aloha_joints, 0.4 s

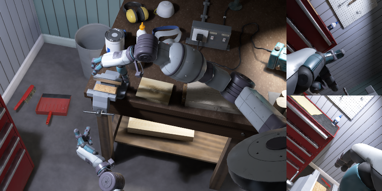R joints 93 32 -45 97 50 -76 9, 869 -88 222, 22 -3 -98, 80 57 16, 119, tips 22 -12 152, 29 128 154, 6 129 154. L joints 39 21 -26 105 -33 -25 145, 811 85 33, 69 -72 0, -72 -69 1, 0, tips 81 -107 104, 24 -70 156, 8 -54 93. Torso joints 411. Camera 100 498 1298, 43 -45 -78, -69 -72 3
[0.688, 0.373, -0.453, 1.831, -0.579, -0.432, 2.536, 0.00, 0.081, -0.107, 0.104, 0.024, -0.070, 0.156, 0.008, -0.054, 0.093, 1.618, 0.556, -0.791, 1.689, 0.881, -1.331, 0.165, 1.00, 0.022, -0.012, 0.152, 0.029, 0.128, 0.154, 0.006, 0.129, 0.154, 0.411]

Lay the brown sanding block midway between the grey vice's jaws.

[0.689, 0.373, -0.453, 1.830, -0.579, -0.434, 2.536, 0.00, 0.034, -0.052, 0.097, 0.024, -0.071, 0.155, 0.008, -0.054, 0.093, 1.537, 0.634, -0.733, 1.832, 0.874, -1.253, 0.193, 1.00, 0.022, -0.013, 0.152, 0.029, 0.128, 0.154, 0.006, 0.129, 0.154, 0.411]
